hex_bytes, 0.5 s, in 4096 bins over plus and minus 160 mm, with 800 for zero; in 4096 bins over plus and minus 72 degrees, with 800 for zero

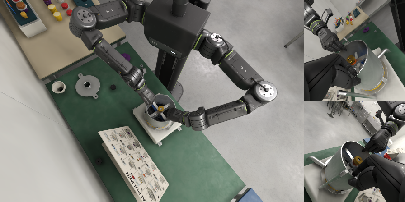R 49 859 334, -1 100 0, 82 1 -58, 0, tips 13 33 104, 14 45 106, 6 38 53, -9 36 47, -18 35 43. L 173 860 247, 0 100 -1, 82 0 -58, 0, tips 13 -33 104, 14 -46 105, 6 -38 52, -9 -36 47, -18 -35 43. Base. Camera 1844, 7 93 36, 100 -7 0

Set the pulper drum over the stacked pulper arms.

8007F7809800800800BB77FE6FA80A7EA91B7FE8007EA8438037ED83E8007ED8337FF8087FD800800800DAC7FC8A57FF7EF775801801815851804809840806812827800800800
